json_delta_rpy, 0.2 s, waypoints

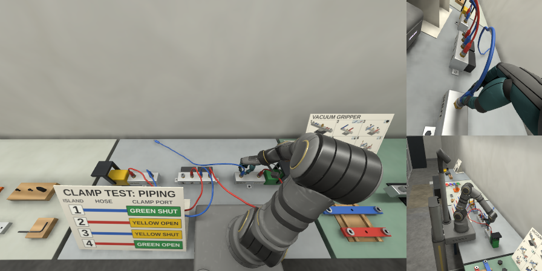R 315 -36 100, -15 11 -98, 44 90 3, 2, tips 14 29 105, 14 48 105, 6 38 52. Base. Camera 17 159 700, 66 0 -75, -1 -100 0

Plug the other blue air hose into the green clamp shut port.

{"arm": {"position": {"x": 2.0, "y": 0.0, "z": -4.0}, "rotation": {"roll": -0.2, "pitch": -0.2, "yaw": 0.0}, "grip": 0.00, "thumb": {"thumb_x": 1.5, "thumb_y": 30.5, "thumb_z": -15.5}, "index": {"index_x": 6.2, "index_y": -30.3, "index_z": -18.4}, "middle": {"middle_x": 0.0, "middle_y": 0.0, "middle_z": -0.1}}, "base": {"forward": 1.0, "left": 0.1, "turn_left": 0.0}}
